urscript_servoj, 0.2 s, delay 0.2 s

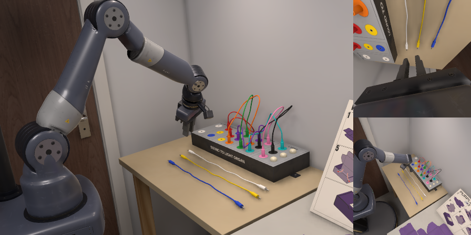R joints -11 43 81 32 55 52, 542 189 112, 0 44 -90, -87 -45 -22, 19. Torso joints 535. Base. Camera 61 -956 554, 34 89 -30, 91 -39 -11
servoj([-0.1845, 0.7548, 1.4125, 0.5602, 0.9607, 0.9077])
rq_move(211)
set_torso([0.535])
set_base([0.000, 0.000, 0.0000])

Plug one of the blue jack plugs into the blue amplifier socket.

servoj([-0.0195, 0.8466, 1.5504, 0.9180, 1.1006, 0.7566])
